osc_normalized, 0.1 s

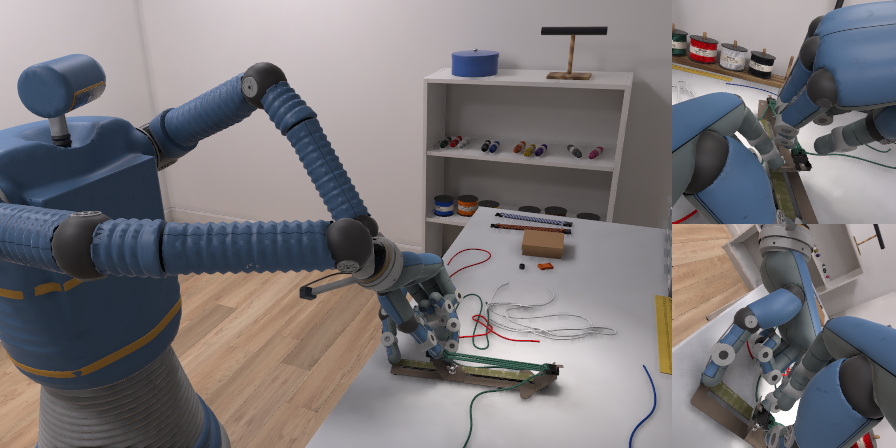R 953 -16 89, 48 9 -87, -8 100 6, 11, tips 27 49 198, 28 101 200, 11 70 117, -19 64 106. L 910 10 28, 23 -70 -67, -97 -24 -8, 49, tips 29 -27 198, 27 -130 200, 11 -72 101, -19 -69 90. Camera 1230 -939 729, -43 82 -39, 89 44 -4

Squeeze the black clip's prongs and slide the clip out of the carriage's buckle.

[-0.023, 0.003, 0.005, 0.005, 0.034, -0.004, 0.85, 0.000, 0.000, 0.000, 0.000, 0.000, 0.000, 0.000, -0.003, 0.009, 0.000, 0.000, 0.000, -0.013, -0.002, -0.001, 0.000, 0.000, 0.000, 0.56, 0.000, 0.007, 0.000, 0.000, 0.000, 0.000, 0.000, 0.000, 0.000, 0.000, 0.000, 0.000]
